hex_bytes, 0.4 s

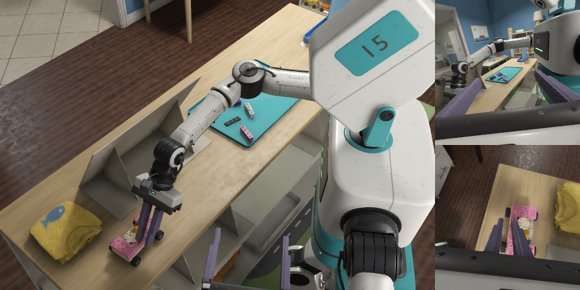R -189 1031 625, -29 87 -41, -82 -1 57, 21. L 72 796 479, 15 7 99, 99 0 -15, 128. Base. Camera 1099, 0 73 68, 100 0 0

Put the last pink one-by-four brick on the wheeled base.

7158165B76A2825A58D73800800800800800800000800800800
